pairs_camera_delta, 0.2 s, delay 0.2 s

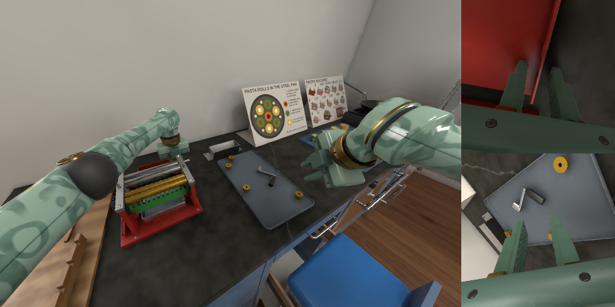R 204 45 405, -13 36 92, 8 93 -36, 26. L -221 58 644, 0 83 56, 87 -28 41, 24. Base. Head -1 34. Camera 1349, 0 -82 -57

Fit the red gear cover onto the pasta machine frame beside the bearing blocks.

R: position x=+0 y=+0 z=+0 | L: position x=+0 y=-1 z=+0 grip=-24 | base forward=+0 left=+0 turn_left=+0.0
